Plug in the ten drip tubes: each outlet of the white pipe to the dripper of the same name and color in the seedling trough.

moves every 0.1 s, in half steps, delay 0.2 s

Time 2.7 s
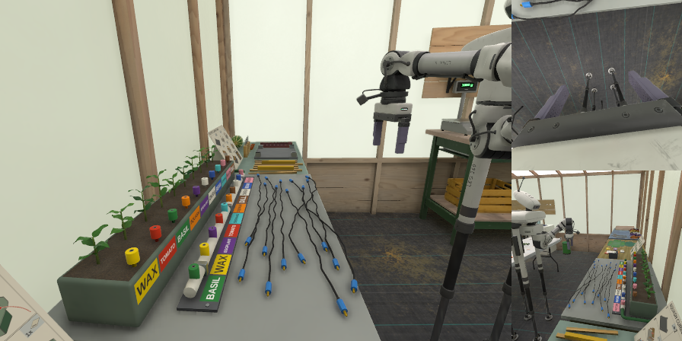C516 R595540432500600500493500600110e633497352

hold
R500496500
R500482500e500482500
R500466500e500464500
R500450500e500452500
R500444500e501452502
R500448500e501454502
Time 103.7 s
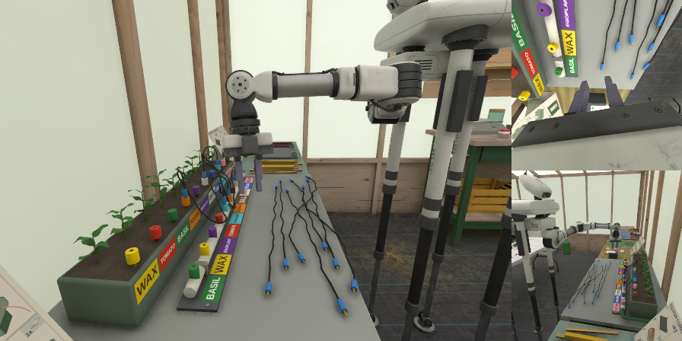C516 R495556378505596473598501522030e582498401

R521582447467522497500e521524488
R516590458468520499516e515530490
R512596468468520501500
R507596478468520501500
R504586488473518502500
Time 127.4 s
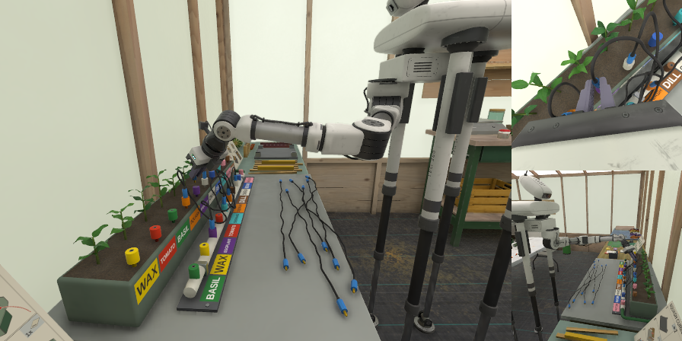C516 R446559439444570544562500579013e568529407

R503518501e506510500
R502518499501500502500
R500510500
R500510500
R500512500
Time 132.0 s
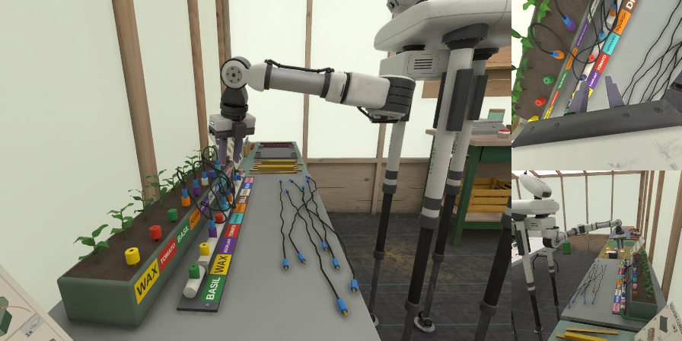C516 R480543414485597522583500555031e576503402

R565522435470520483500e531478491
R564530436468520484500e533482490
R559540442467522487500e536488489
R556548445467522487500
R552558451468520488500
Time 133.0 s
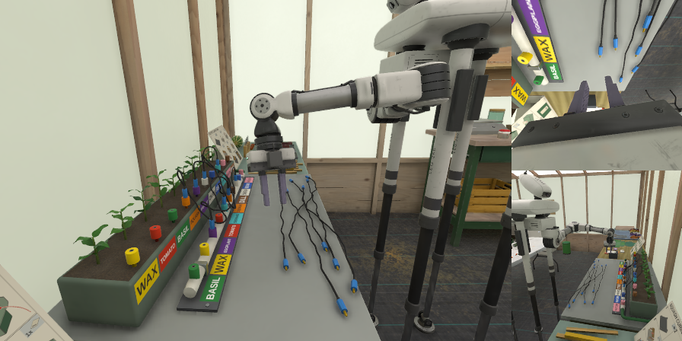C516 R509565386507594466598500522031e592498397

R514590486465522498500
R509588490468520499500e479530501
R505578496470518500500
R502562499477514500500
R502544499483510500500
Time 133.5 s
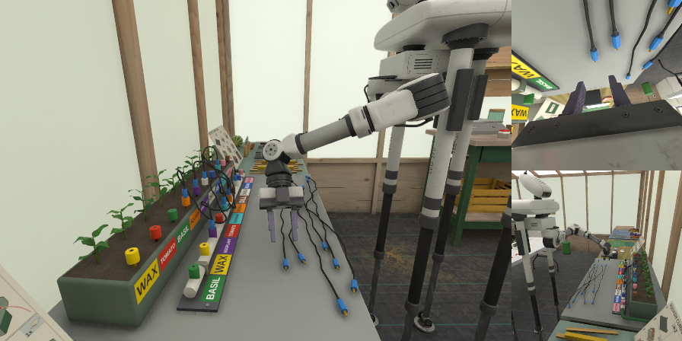C516 R513589382501577437600501503046e590506397

R500526500489506500500
R500512500
hold
hold
hold
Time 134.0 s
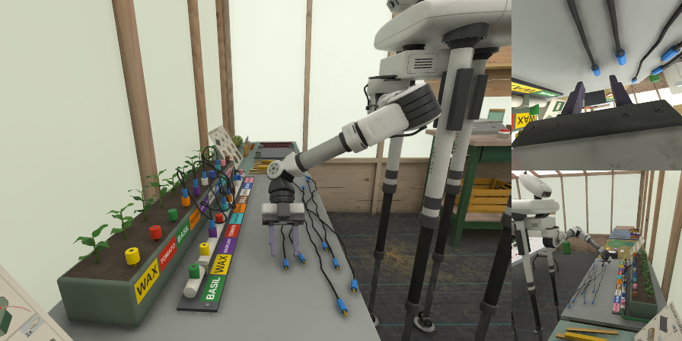C516 R513596382498571430600500498046e587510397

hold
R503506501500500500479
R504514500
R504522500
R503524501
R501522502
R500518500
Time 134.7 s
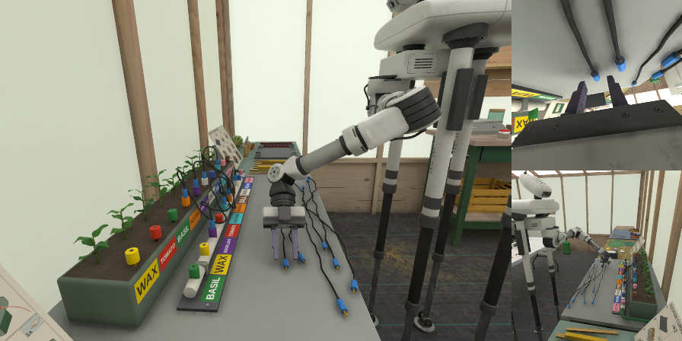C516 R514599382498571430600500498031e587511397

hold
hold
R500504500501500502476
hold
hold
hold
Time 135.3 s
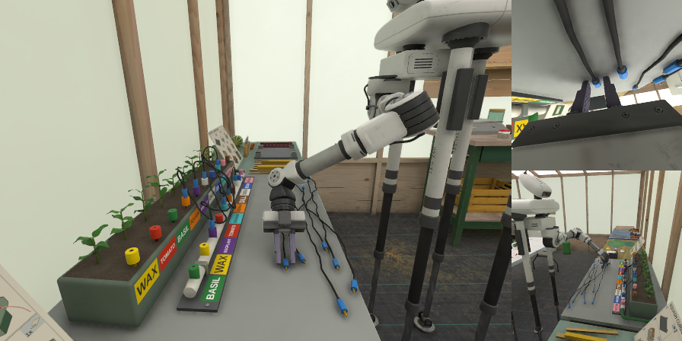C516 R514602382498571430600501498025e587513397

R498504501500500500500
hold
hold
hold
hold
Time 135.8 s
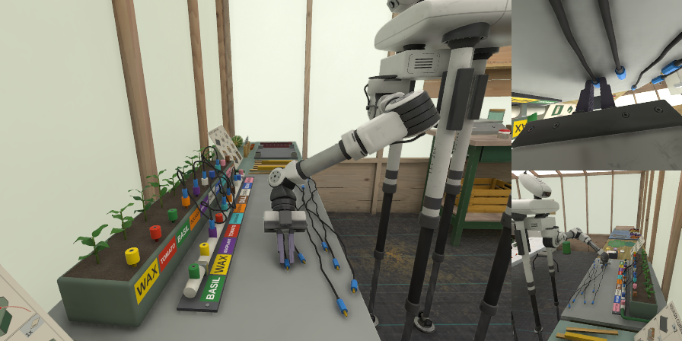C516 R515602382499571430600500499013e587514397

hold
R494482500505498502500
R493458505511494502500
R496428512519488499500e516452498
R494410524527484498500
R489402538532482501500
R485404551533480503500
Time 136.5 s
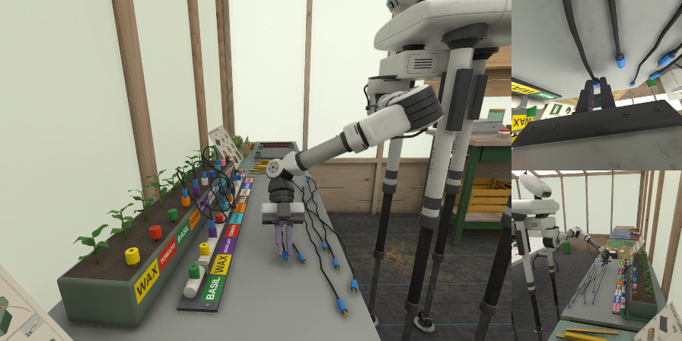C516 R514594383501576435600501503014e589509397

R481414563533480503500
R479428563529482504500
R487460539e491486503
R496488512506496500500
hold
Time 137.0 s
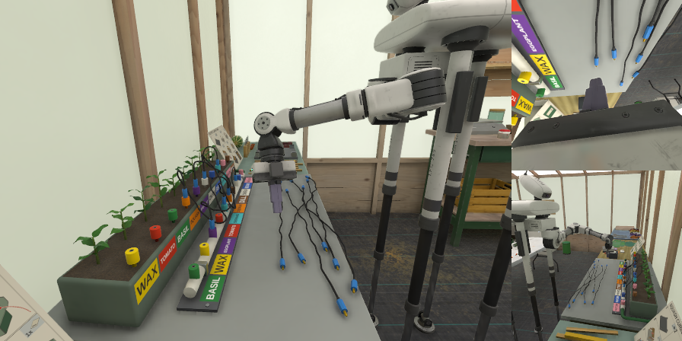C516 R509570398507592461598501520000e590500398

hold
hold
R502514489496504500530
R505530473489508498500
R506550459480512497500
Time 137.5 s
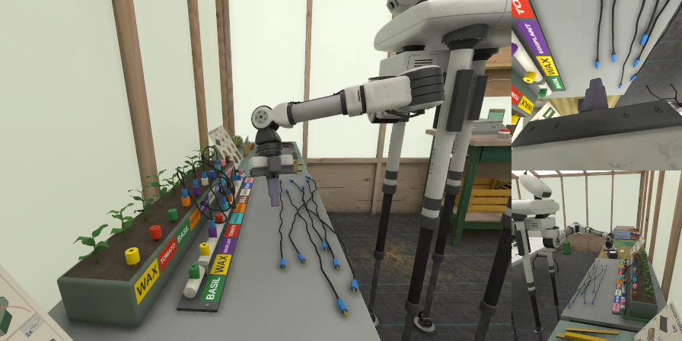C516 R509570398507592462598500520000e589500398

R508562452473516497539
R507570450467518497500
R508572452467520497500e485522501
R504566464472518500500e488518502
R504556477477514500500
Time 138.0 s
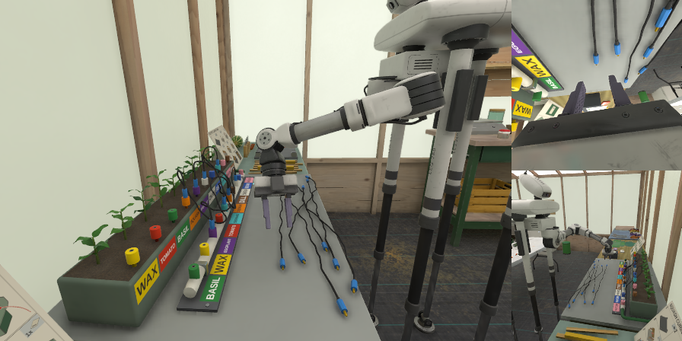C516 R511582388505583445600501510047e589504397

R503542490484510502500
R499522496490506502500
R500512500
hold
hold
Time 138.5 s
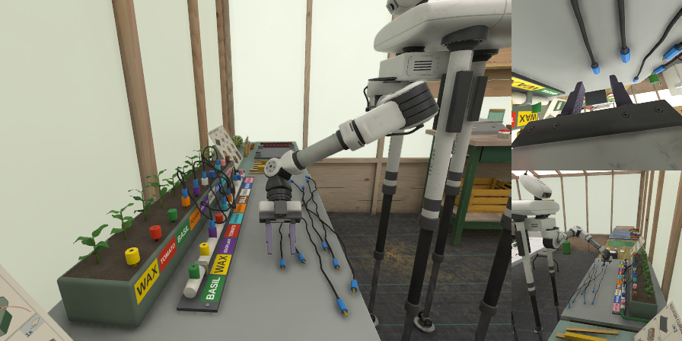C516 R511595383498572430600501498047e586509398

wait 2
R504506499499502498479
R506516498497504499500
R504524500
R501526502
R500524500
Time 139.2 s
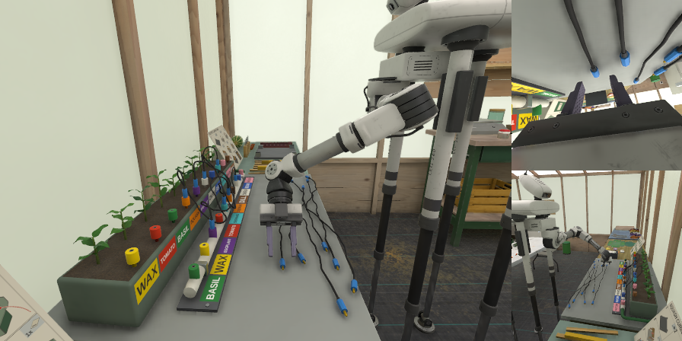C516 R512598382497571429600501497046e586511398

R500518500e494506500
R500508500
hold
hold
R500504500502500499475
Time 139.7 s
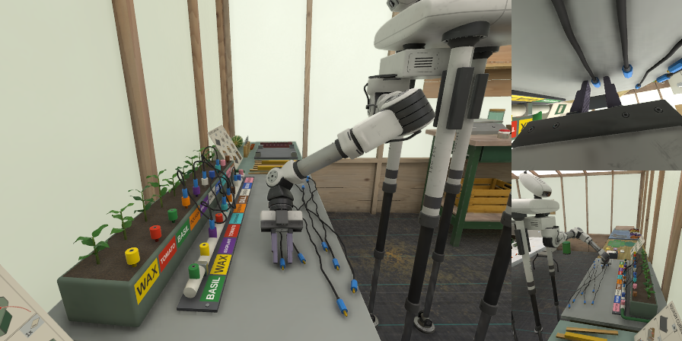C516 R512602382497571429600501497026e585512398

hold
hold
hold
R500504500
hold
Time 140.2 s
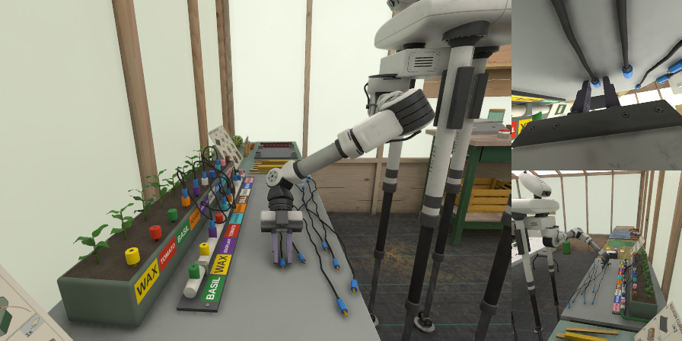C516 R512602382497571429600501497015e585512398

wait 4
R499482503506498500500
R498458505511494500500
R496428512519488499500
R494412524525484499500
R489404540532480501500e515450501
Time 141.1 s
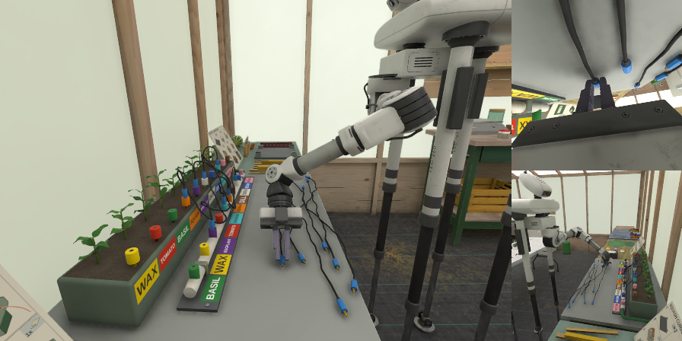C516 R512598383498573432600501499013e586510398

R485406552533480503500
R481412563533480503500
R477418570533480503500
R474430578534478505500
R471436583533478507500e479490508
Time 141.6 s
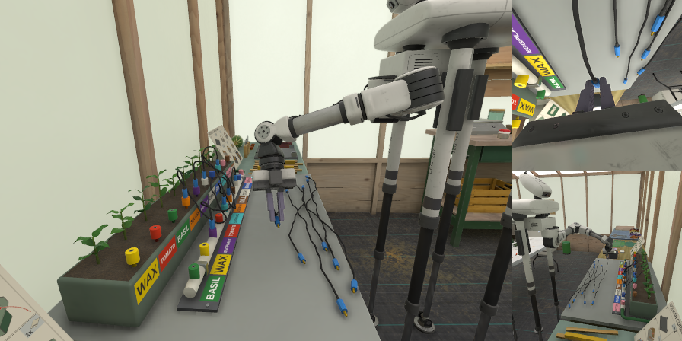C516 R509575394506589454599501514013e589500398

R469442588533480507500e478494508
R466446592531480510500e474498510
R463456595532480512500e474506510
R461460596532480512500e473512508
R458464594530480512500e471516509
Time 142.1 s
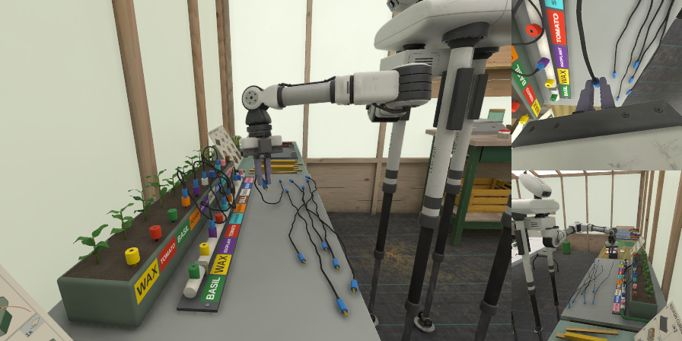C516 R500557418505599485594500534013e582498400

R455468596531480514500e472514510
R453476598530480517500e472518510
R450478600530482517500e472522510
R446482597530482517500e472528510
R444490596530480519500e469528514
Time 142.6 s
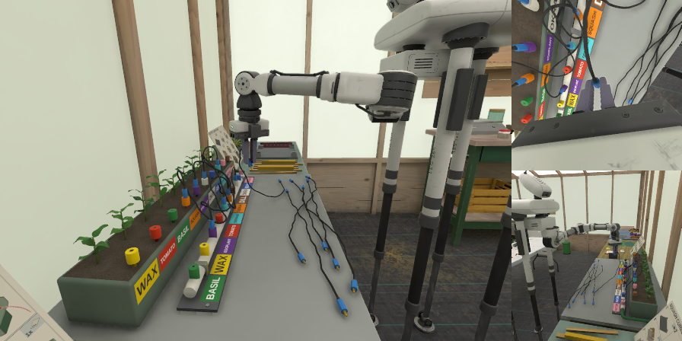C516 R490549441494599510587500549013e576501402

R439496595529480519500
R439502593527480522500
R433508589525480523500
R429518584525480523500e468540518
R424530575524480525500
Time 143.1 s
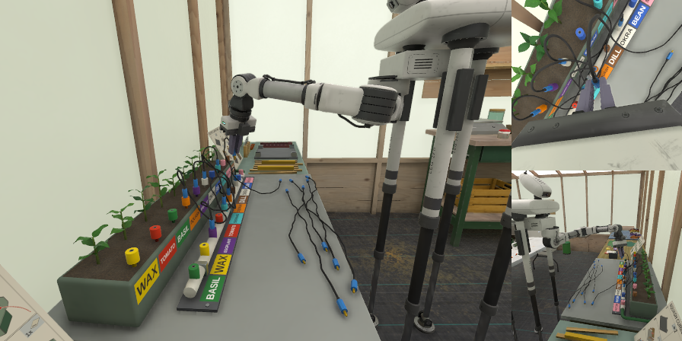C516 R473547467473590533577499564013e566511407

R424540565524482525500
R433546549519484523500
R447548530515486518500e490552514
R467540514509490514500e500536506
R484528502505494509500e506524500
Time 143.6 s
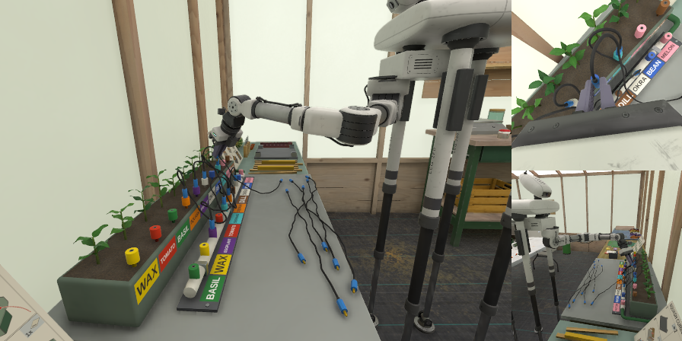C516 R456554483452577543566499575013e560522412

R495514498e506512498
R499504498501498502500e502504499
Re500500500
R500502500500500500500
hold
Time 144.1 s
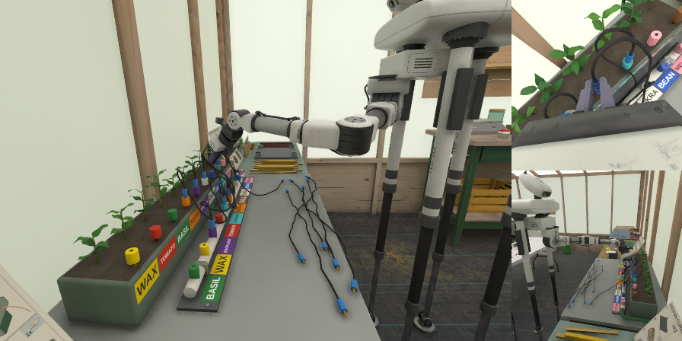C516 R452560484445571544562500578013e560528413

R500500500
hold
hold
R501508497503500503500
R500514496504500505500
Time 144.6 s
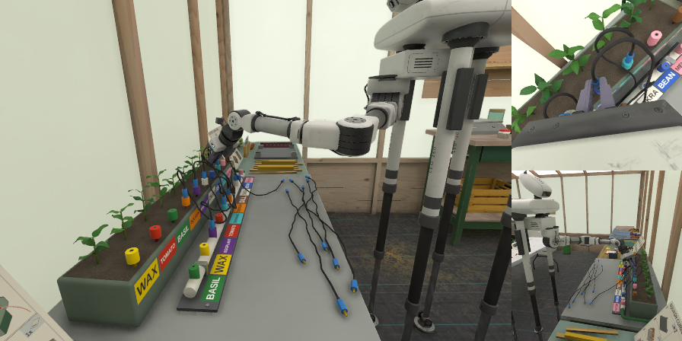C516 R452560484445571544562500578013e560528413

R500518496503500503500
R500514500
R500514500
R500512500
R500514500
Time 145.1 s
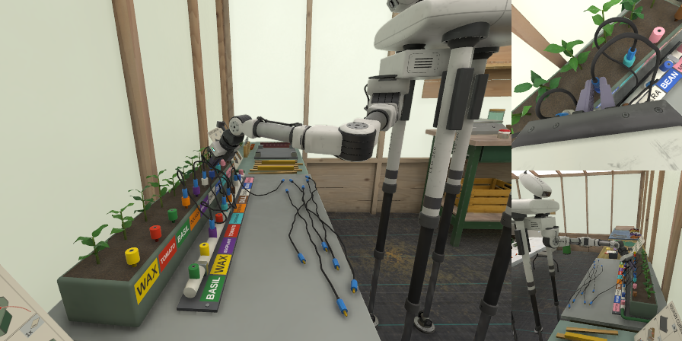C516 R452563484443569546562499578013e562531412

R500518500499500498500
R500524500499500496500
R502526499496500495500
R502532499495500493500e496494501
R502536499e491498505
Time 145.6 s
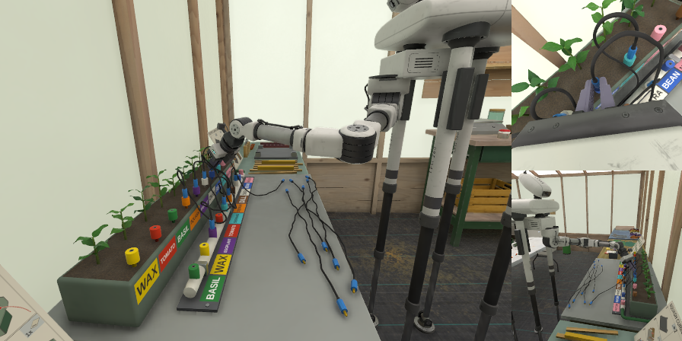C516 R452565484443568546562500578013e562533412

R502540499495500491500e491498505
R502542499494500489500e490504508
Re490502508
hold
hold
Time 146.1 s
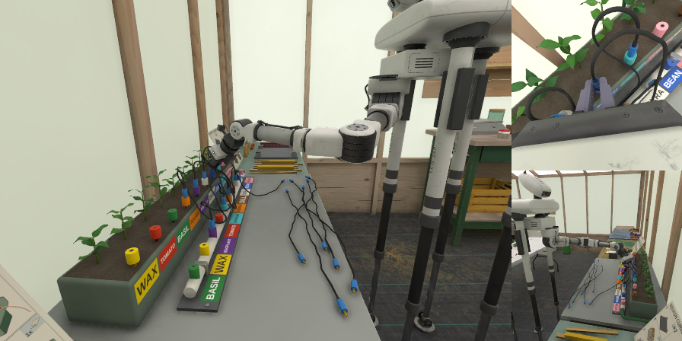C516 R452566484443568546563500578013e562533412

hold
R502524499495500493500
R501514497498500494500
R501504497499500496500
R499496498499500498500
R499494498500498500500
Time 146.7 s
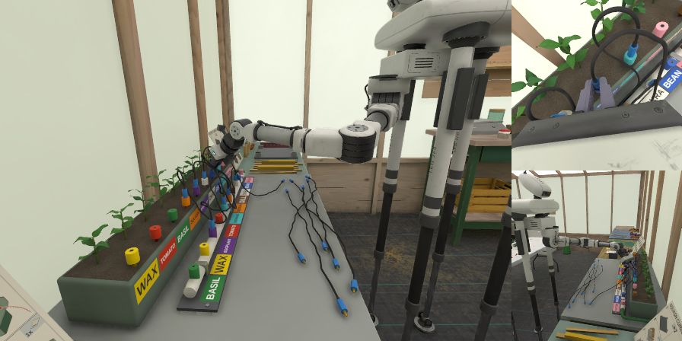C516 R452566484443568546563500578013e562533412

hold
hold
R501496497500500500514
R501498497
hold
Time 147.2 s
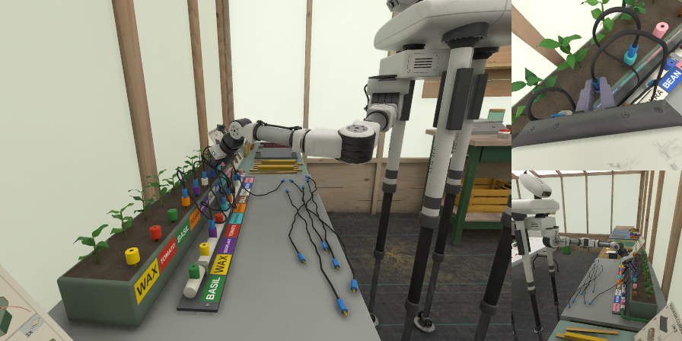C516 R452566484443569546562499578013e562533412

hold
R501502502
hold
hold
hold
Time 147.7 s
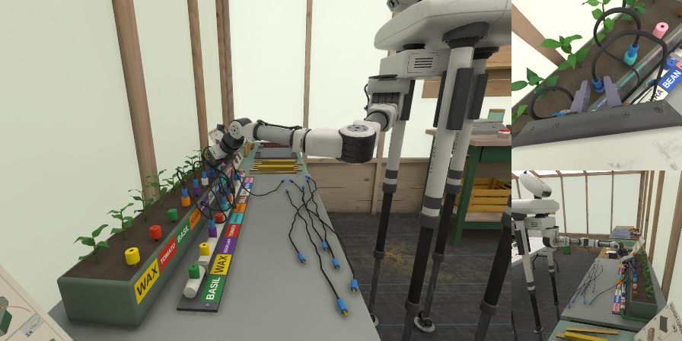C516 R452566484443569546562499578027e562533412

R514484491500500500504
R525466482497496499500e518474480
R537448478493488492500e517448477
R544442486490478485500e508430482
R547440495487472481500e500416489
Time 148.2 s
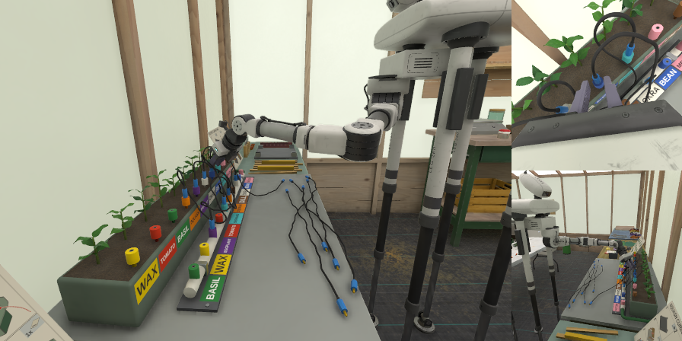C516 R456560481443571542559500580031e565528409

R550446507486470480500
R551454522487470477500
R552462530489470476500
R553470538491470476500
R554478542492470478500e466440534
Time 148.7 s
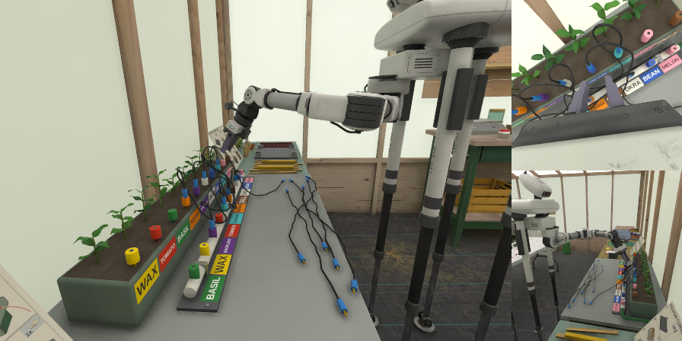C516 R468548483449583522539500592031e563512409

R554484546493470477500e463444539
R554490548495470474500e461452544
R553494551497468474500
R551496551497468475500
R551500551499470475500
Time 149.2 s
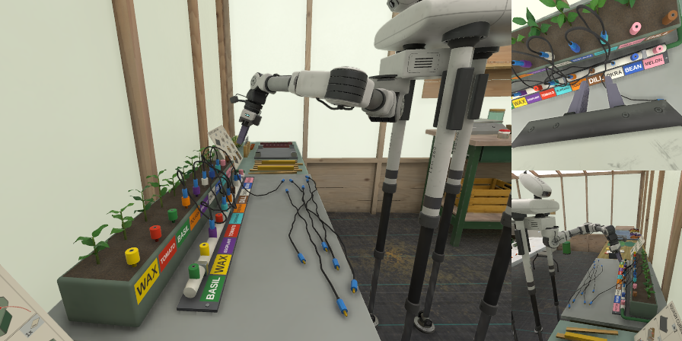C516 R482543495464593505513500599031e555497418

R553504551499470475500e466484545
R551506551501470474500e469484543
R552508553504470475500
R551512551504470475500
R551516551505470474500
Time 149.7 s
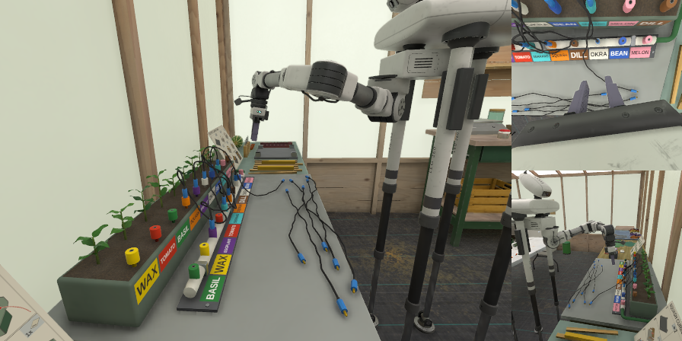C516 R496544510488599498483500599031e544492431

R549520552508470476500
R549524552509470478500
R549528550509470478500e484520519
R549530550511470477500e486526514
R545536547513470478500e489536506
